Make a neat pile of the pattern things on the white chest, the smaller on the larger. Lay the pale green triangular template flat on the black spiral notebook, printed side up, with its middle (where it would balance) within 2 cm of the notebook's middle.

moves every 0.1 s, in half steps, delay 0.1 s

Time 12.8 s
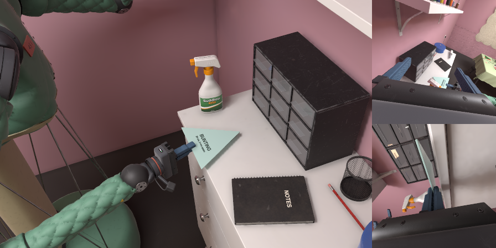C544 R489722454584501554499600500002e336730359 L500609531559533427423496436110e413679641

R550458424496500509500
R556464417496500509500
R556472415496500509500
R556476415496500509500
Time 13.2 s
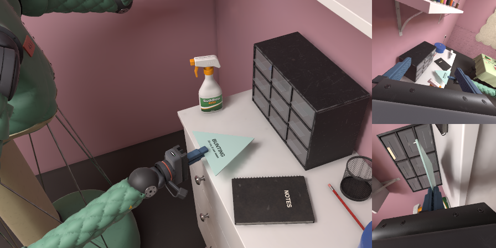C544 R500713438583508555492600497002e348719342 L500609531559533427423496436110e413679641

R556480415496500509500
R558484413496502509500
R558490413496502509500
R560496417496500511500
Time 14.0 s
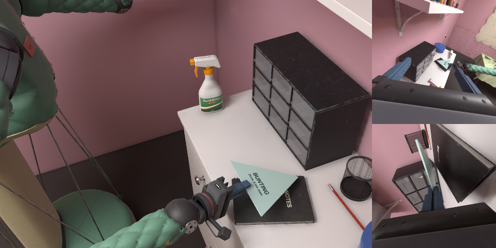C544 R526711402580524555476597492002e375674308 L500609531559533427423496436110e412679641

R510508490
R503504496
hold
hold
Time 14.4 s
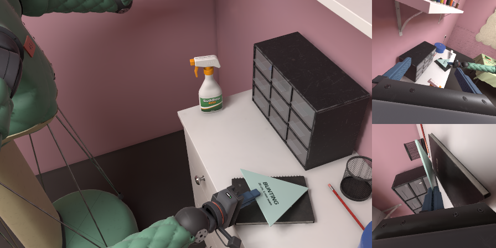C544 R531714398580526554475596492002e379671306 L500609531559533427423496436110e412679642

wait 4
R496496501
hold
hold
hold
R498496502497498506515
R497498504496498513530
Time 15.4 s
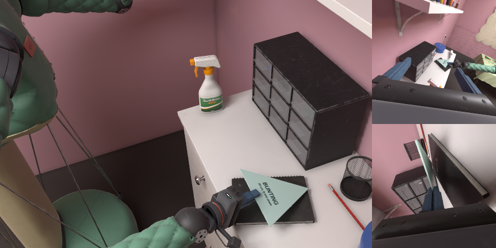C544 R530714398580526554475596492002e379671306 L500609531559533427423496436110e412679642

R499504504492500521500
R500508502491500527517e555436486
R500510502490500531500e568416484
R500510502488500530500e571416488
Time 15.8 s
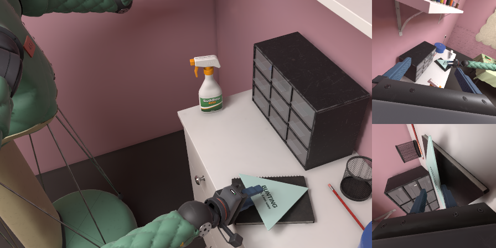C544 R531715398575539553461591487038e386661304 L500609531559533427423496436110e412679642

R494506499489500528500e554442495
R485500495491500527500e529466497
R477496494492500523500e510492500
R471494493492500521500e506504503
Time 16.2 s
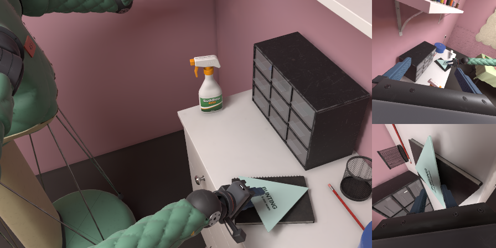C544 R530717397564559549442579481038e394650302 L501609531559533427423496436110e412679642

R465482492494500521500e496506501
R457468490494500521522e482514501
R451452487493500519500e469522501
R450442485493500519540e471534505
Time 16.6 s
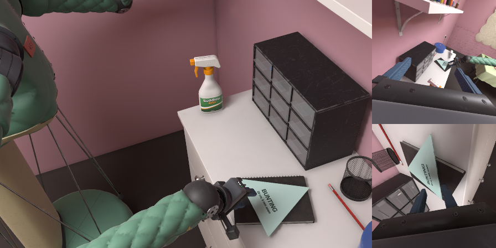C544 R523714395554571545430568477038e388654302 L500609531559533427423496436110e412679642

R448434485494500519530e473526503
R453434488495498515533
R463446489
R475462493
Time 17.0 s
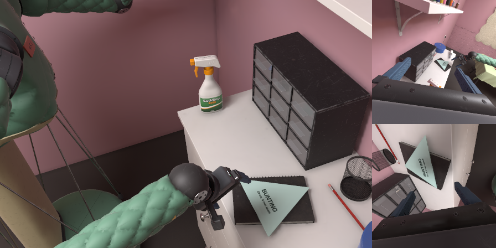C544 R512701392544579542422557474108e380660303 L500609531559533427423496436110e412679642

R486478498
R494490501
hold
hold
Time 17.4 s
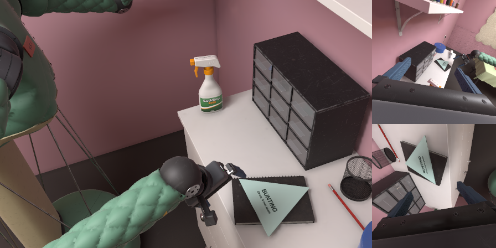C544 R509696391543580542422556473110e377662303 L500609531559533427423496436110e412679641

hold
hold
hold
hold
